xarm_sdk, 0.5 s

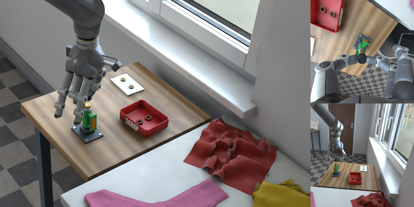R 511 -117 135, -1 0 -100, -100 3 1, 18, tips 0 -22 157, 30 94 176, 0 19 159, -30 99 175. Base. Camera -487 -713 1007, 74 29 -60, 42 -91 8
arm.set_servo_cartesian([510.9, -116.7, 135.5, 179.6, -0.1, -91.9])
arm.set_gripper_position(100)
arm.move_thumb(0.0, -21.9, 156.5)
arm.move_index(30.3, 94.4, 175.8)
arm.move_middle(0.0, 19.3, 158.9)
arm.move_ring(-30.3, 98.8, 175.0)
base.move(0.0, 0.0, 0.0)

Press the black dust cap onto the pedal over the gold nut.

arm.set_servo_cartesian([511.3, -116.8, 125.7, 179.6, -0.1, -91.8])
arm.set_gripper_position(19)
arm.move_thumb(0.0, 0.0, 143.3)
arm.move_index(30.3, 94.2, 175.8)
arm.move_middle(0.0, -15.3, 135.3)
arm.move_ring(-30.3, 98.9, 175.0)
